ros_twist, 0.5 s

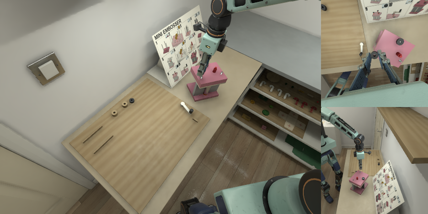R 583 47 211, 0 1 -100, 74 -68 0, 26. Base. Camera 68 356 743, 54 -14 -83, -18 -98 4

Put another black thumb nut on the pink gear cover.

twist: {linear: {x: 0.033, y: -0.188, z: 0.040}, angular: {x: -0.01, y: -0.02, z: 1.41}}
gripper: {position: 0.000}
cmd_vel: {linear: {x: 0.000, y: 0.000}, angular: {z: 0.000}}
